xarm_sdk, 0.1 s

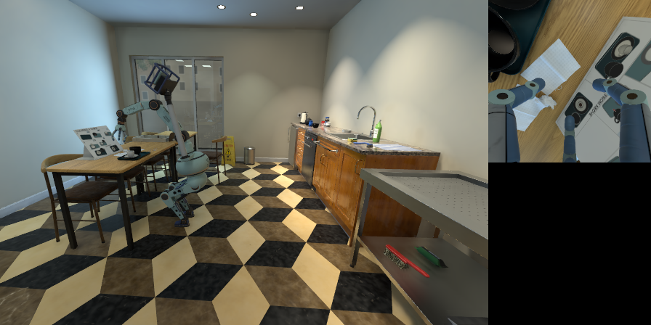R 584 39 149, 19 13 -97, 98 1 19, 82, tips 0 -51 147, 42 24 147, -42 24 147. Base. Camera -691 1984 493, 2 -96 -27, -100 -3 2
arm.set_servo_cartesian([584.4, 38.8, 148.6, 168.8, -7.3, 92.3])
arm.set_gripper_position(491)
arm.move_thumb(0.0, -50.8, 146.5)
arm.move_index(41.8, 24.2, 146.7)
arm.move_middle(-41.6, 24.0, 146.7)
base.move(0.0, 0.0, 0.0)

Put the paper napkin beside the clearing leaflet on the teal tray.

arm.set_servo_cartesian([601.2, 37.2, 148.5, 171.3, -7.3, 83.5])
arm.set_gripper_position(419)
arm.move_thumb(0.0, -47.0, 146.5)
arm.move_index(38.8, 22.2, 146.7)
arm.move_middle(-38.6, 22.0, 146.7)
base.move(-0.1, -0.1, 0.0)
